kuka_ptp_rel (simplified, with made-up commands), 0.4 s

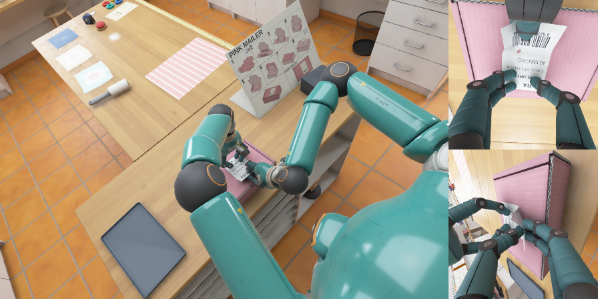R joints 105 38 -89 127 43 -94 -65, 459 -16 938, 71 1 -71, -71 -1 -71, 0, tips 0 -5 145, 12 6 146, -12 7 147. L joints 131 22 -125 67 -39 62 140, 537 -14 929, -3 0 -100, -3 100 0, 22, tips 0 20 145, 12 -19 146, -12 -19 146. Torso joints 452. Base. Camera 126 224 1697, 51 -26 -82, -66 -73 -18

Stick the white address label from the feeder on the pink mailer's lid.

R: GRIP(2.7)
R: SET_thumb({thumb_x 0.0, thumb_y -10.7, thumb_z 3.3})
R: SET_index({index_x 0.0, index_y 10.5, index_z 3.0})
R: SET_middle({middle_x 0.0, middle_y 9.7, middle_z 2.2})
L: GRIP(24.4)
L: SET_middle({middle_x 0.0, middle_y -1.3, middle_z -0.1})
